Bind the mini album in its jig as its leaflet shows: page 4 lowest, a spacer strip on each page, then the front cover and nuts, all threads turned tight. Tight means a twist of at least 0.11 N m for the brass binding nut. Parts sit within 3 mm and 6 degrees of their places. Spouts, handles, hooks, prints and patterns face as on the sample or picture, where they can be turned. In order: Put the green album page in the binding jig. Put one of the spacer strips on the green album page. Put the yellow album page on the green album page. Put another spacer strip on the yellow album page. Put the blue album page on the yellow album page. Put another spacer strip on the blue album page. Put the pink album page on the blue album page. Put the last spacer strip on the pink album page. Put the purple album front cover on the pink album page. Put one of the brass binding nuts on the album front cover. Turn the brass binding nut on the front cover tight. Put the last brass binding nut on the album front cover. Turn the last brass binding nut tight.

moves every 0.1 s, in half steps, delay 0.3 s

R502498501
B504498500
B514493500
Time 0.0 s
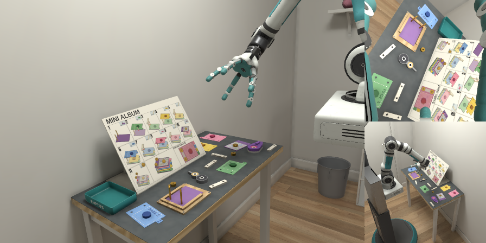C517 R538550504443564448439510579158t500410647i585472647m553573647r447573647l415472647e620443475

R501500503 B523488500
B526487500
B519491500
hold
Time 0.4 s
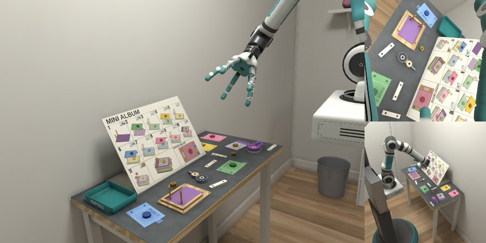C517 R535549508443564448439509579158t500410647i585472647m553573647r447573647l415472647e617443480

hold
hold
hold
hold
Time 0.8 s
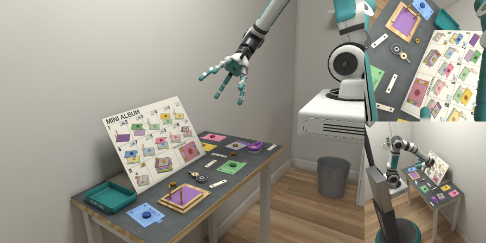C517 R532550514443564448439510578158t500410647i585472647m553573647r447573647l415472647e615443485

hold
hold
hold
hold
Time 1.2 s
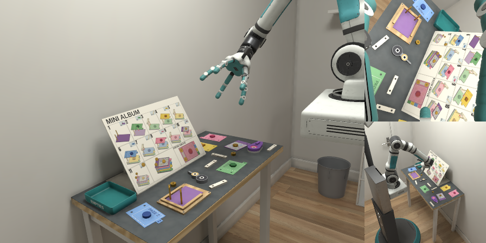C517 R532550514443564448439510578158t500410647i585472647m553573647r447573647l415472647e615443485

Ri503499499l497499499
Ri512496494l488496494
Ri519494489l481494489
hold
Ri513496491l487496491
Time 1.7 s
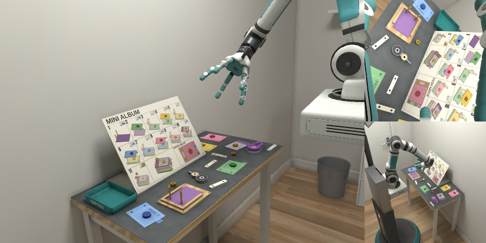C517 R532550514443564448439510578158t500410647i589471645m553573647r447573647l411471645e615443485

Ri511497492l489497492
Ri508497493l492497493
hold
Rt500501500m499499500r501499500
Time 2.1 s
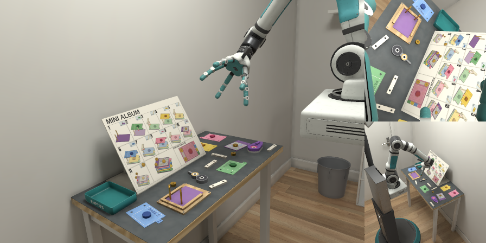C517 R532550514443564448439510578158t500410647i608465633m553573647r447573647l392465633e615443485

R504508499502500494500t500504500m497496500r503496500
R508518501505500487500t500508500m496494500r504494500
R516534503509502475500t500510500m495492500r505492500
R523548508515504463500t500510500m494492500r506492500
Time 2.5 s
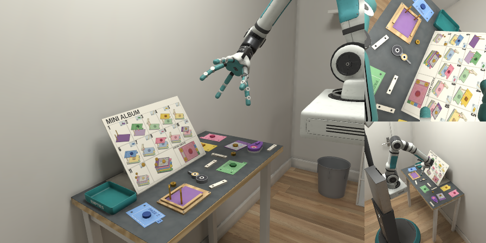C517 R533551514444565448439510579158t500412647i612463629m551571647r449571647l388463629e614443485

R529564514526506456500t500508500m494492500r506492500
R532574522536508453500t500506500m494492500r506492500
R532576530545510457500t500505500m494491500r506491500
R527574537554508466500t500506500m494491500r506491500
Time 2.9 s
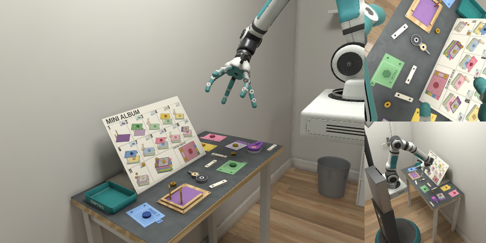C517 R537562516461582459444515582135t500424647i612463629m544561647r456561647l388463629e613443484

R516564538555504481500t500507500m494491500r506491500
R507552534551500495500t500508500m493491500r507491500
R500536525539498503500t500508500m493491500r507491500
R497522516527496507500t500508500m493491500r507491500
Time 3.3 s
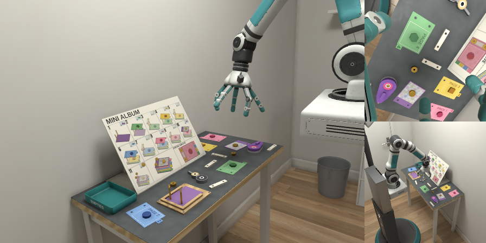C517 R543578524482598494451496587113t500432647i612463629m537551647r463551647l388463629e609444483

R498510506515498505500t500508500m493491500r507491500
R501504503t500508499m493491496r507491496
Rt500508500m493490492r507490492
Rt500509500m493491489r507491489
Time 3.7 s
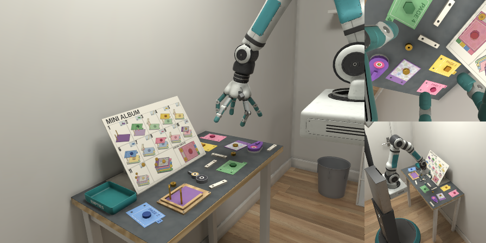C517 R542584529479597515450476583089t500442647i612463629m529540647r471540647l388463629e607444483

Rt500510498m494492489r506492489
Rt500511494m497496494r503496494
R504498499t500511491m498496497r502496497
R506496500t500511489m498497499r502497499
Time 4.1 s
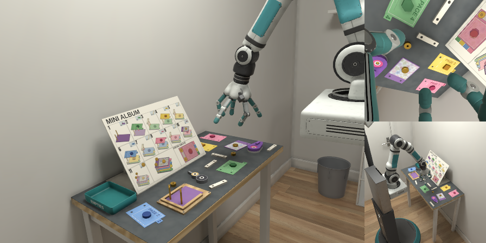C517 R542584529479597515450476583061t500453646i612463629m520528636r480528636l388463629e607444483

hold
hold
Rt500502498
Rt500502499
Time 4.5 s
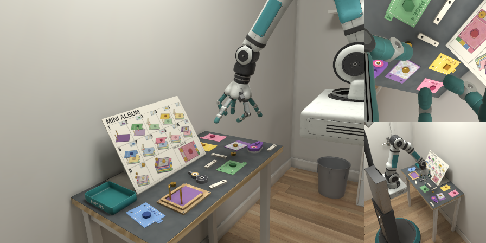C517 R542584529479597515450476583045t500467634i612463629m518524633r482524633l388463629e608444482

R502502501t500499501
R503510499t500502500i498501502m498497498r502497498l502501502e500510500
R503522499t500501500i501500500m500500499r500500499l499500500e501526498
R502536501t500501498i500501500m499499499r501499499l500501500e500538500
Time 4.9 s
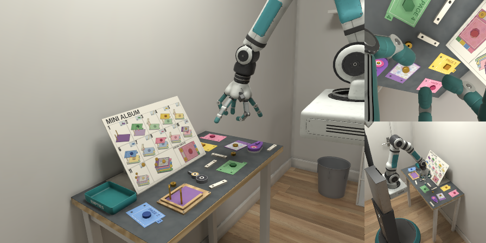C517 R542584529479597515450476583043t500469633i612463629m517523633r483523633l388463629e607444483

R502546501t500501500i501500499m501501501r499501501l499500499e494544504
R502550501t500501500e494544506
R502544501e497542503
R502538501e500540500
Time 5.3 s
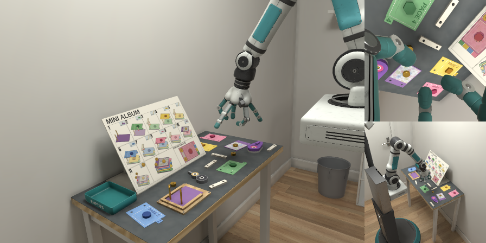C517 R542592529479597515450476583041t500470632i612464629m516522632r484522632l388464629e607451483

R502536501e503540499
R503540499e500542500
R503540499e500542500
R502540501e500540500
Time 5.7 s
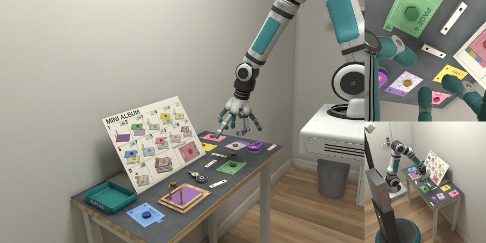C517 R542601529479597515450476583041t500471633i613464629m517523633r483523633l387464629e606460483

R502538501e500540500
R504536501e503540499
R504534501e506540496
R502526501e511536493
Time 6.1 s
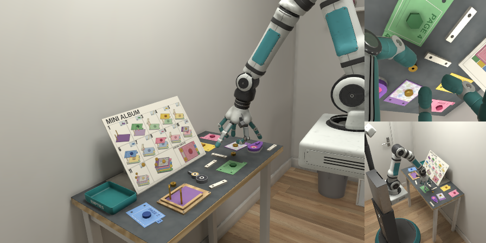C517 R542610529479597515450476583041t500471633i613464629m517523633r483523633l387464629e606469483

hold
hold
hold
hold
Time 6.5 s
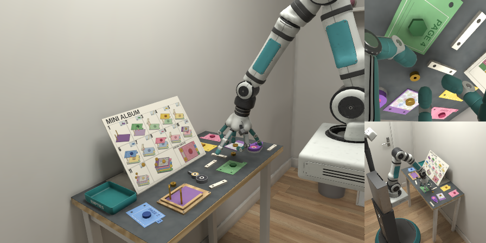C517 R542616529479597515450476583041t500471633i613464629m517523633r483523633l387464629e608476482

hold
R503488499
R500478494
R494482481497500497500
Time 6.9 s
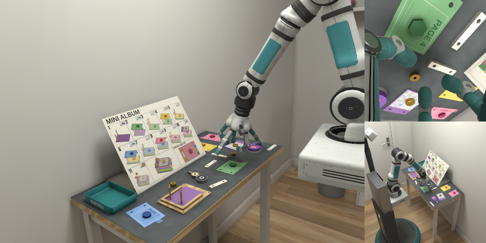C517 R542616529479597515450476583041t500471633i613464629m517523633r483523633l387464629e608476482

R492496469494500494500
R491522478491498488500
R495546490487498483500
R497562497485500478500
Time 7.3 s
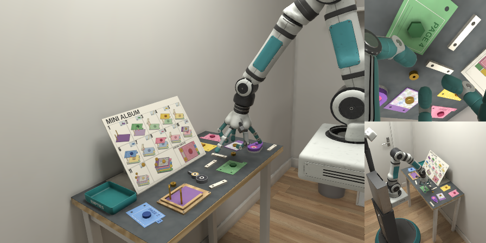C517 R541613525481597513450479584041t500471633i613464629m517523633r483523633l387464629e609475480

R498564499483500477500
R500554500489498483500
R502536501494500492500
R504516499
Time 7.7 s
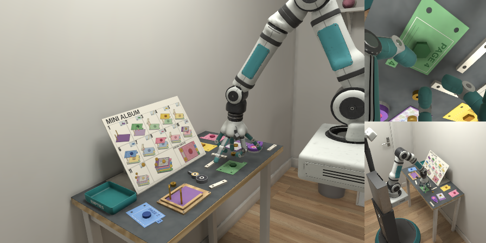C517 R540625523496600503447496585041t500471633i613464629m517523633r483523633l387464629e595481489

hold
R502498501
hold
hold
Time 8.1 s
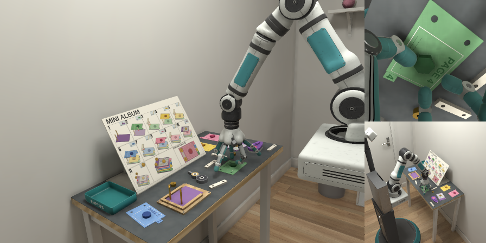C517 R540630523500600500447500585041t500471633i613464629m517523633r483523633l387464629e590484492

hold
R502510501499498502500
R501520503
R501524503
R502520501
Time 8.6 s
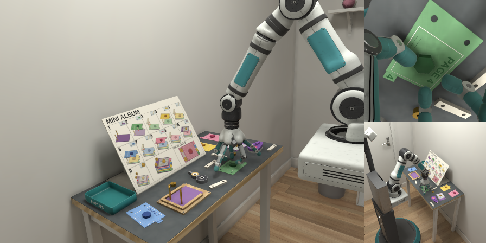C517 R540631523500600500446500584041t500471633i613464629m517523633r483523633l387464629e589484492

R503512499
hold
hold
Rt500502500m499499500r501499500
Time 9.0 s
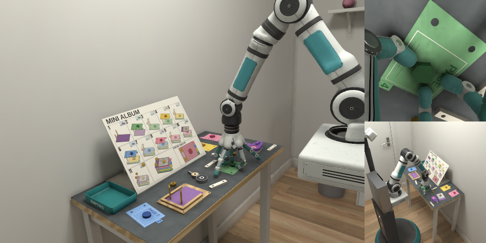C517 R540635523500600500446500584041t500471633i613464629m517523633r483523633l387464629e587486494

Rt500505500m497496500r503496500
Rt500505500
Rt500505500m497496500r503496500
Rt500504500m497496500r503496500
Rt500499500m497496500r503496500
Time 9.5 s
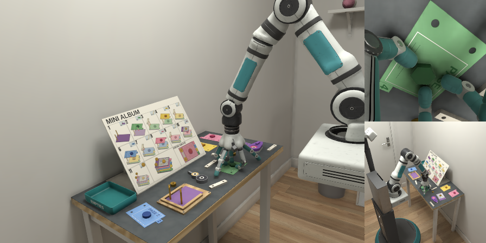C517 R540635523500600500446500584036t500474632i613464629m515521633r485521633l387464629e587486494

Rm497496500r503496500
Rm497496500r503496500
Rm497496500r503496500
Rm499500500r501500500
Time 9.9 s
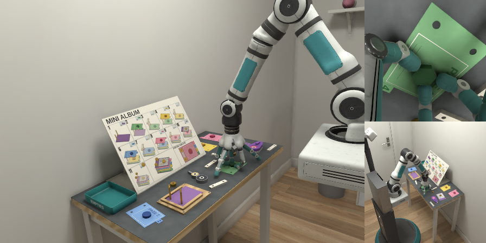C517 R540635523500600500446500584027t500477633i613464629m512516633r488516633l387464629e587486494

Rt500503499i499500501m499499499r501499499l501500501
Rt500506497i496501504m498498497r502498497l504501504
Ri494502505m498497497l506502505
Rt500505497i494502505m497496497r503497497l506502505
Ri494502505r503497498l506502505
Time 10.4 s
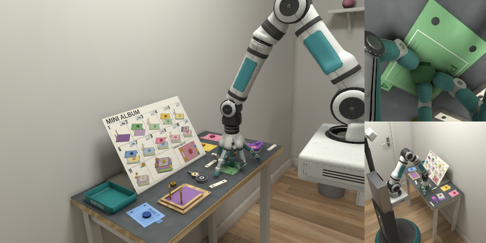C517 R540635523500600500446500584023t500476633i612464629m510514633r489514633l388464629e587486494

Ri494502505l506502505
Rt500504498i494502504l506502505
R502496501i494502504l506502504
R502486501i494502504l506502504
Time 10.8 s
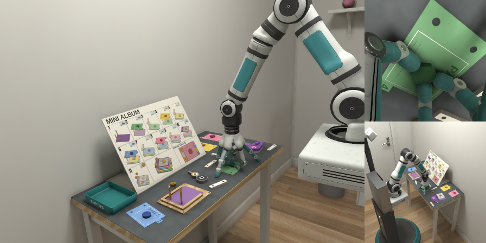C517 R540635523500600500446500584022t500477632i606466635m510514632r490514632l394466635e587486494

R500472500i494502504l506502504
R498448495502500505500i493502504l507502504
R492430487506500508500i493502504l507502504
R480428472509500518500i493502504l507502504
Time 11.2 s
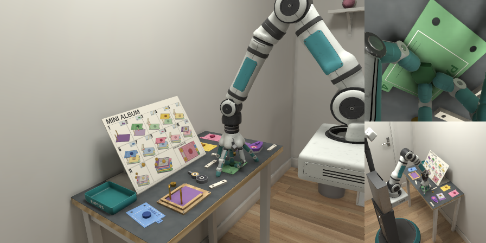C517 R540633523500600500446500584022t500477632i600468639m510514632r490513632l399467639e588485493

R467436456512500526500i494502503l506502503
R452458438512502532500
R438478425509500533500
R428492415501500526500
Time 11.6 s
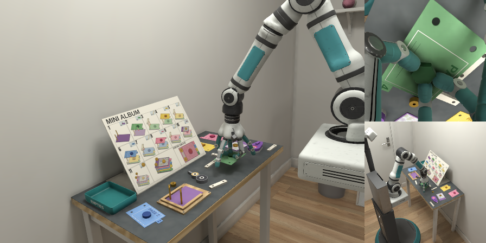C517 R536620519490599505447491584022t500477632i592470644m510514632r490513632l407470643e601478483

R423498411495500515500
R421500412491500501500
R421500412489500490500
R418498414488500474500
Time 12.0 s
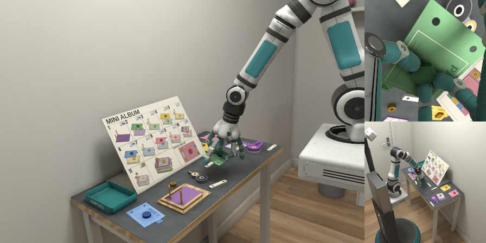C517 R522615502470595510451476584022t500477632i589471645m510514632r490513632l410471645e601477476

R420498414489500464500
R429500424491500467500
R444502438494500475500
R460502456496500486500
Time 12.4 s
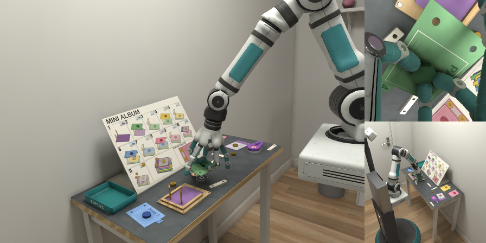C517 R504615483483598503449488585022t500477632i589471645m510514632r490513632l410471645e585483473

R477502470499500496500
R490500486
hold
hold
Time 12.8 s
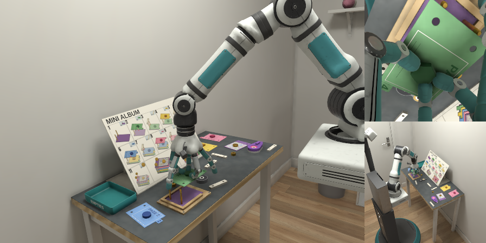C517 R493616470499600500448499586022t500477632i589471645m510514632r490513632l410471645e574490469

hold
hold
R502502501
R501506503
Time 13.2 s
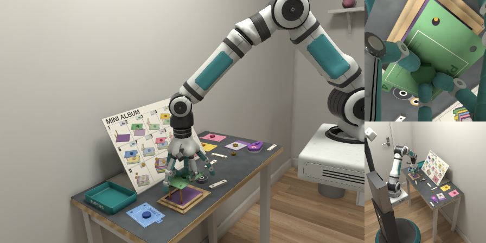C517 R493616469499600500448499585022t500477632i589471645m510514632r490513632l410471645e574490469

R501508503
R502506501
R503508499
R503508499
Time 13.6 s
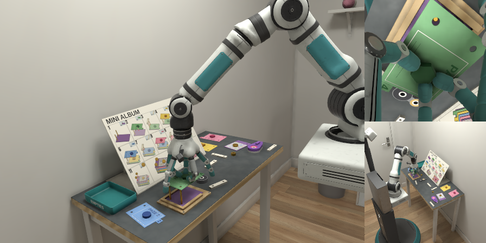C517 R492618470499600500448499586022t500477632i589471645m510514632r490513632l410471645e573491469

R502506501
hold
hold
hold
